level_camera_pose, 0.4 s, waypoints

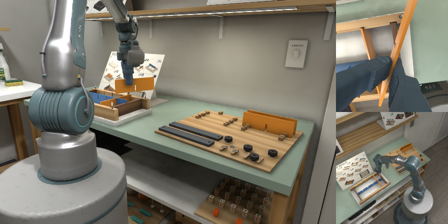R -176 200 1072, 0 100 0, 48 -1 -88, 3. Base. Camera 359, 0 30 95, 100 -1 0
R456550518500600500548499412003 B500500500

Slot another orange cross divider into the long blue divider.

R423553523501600500580499440000
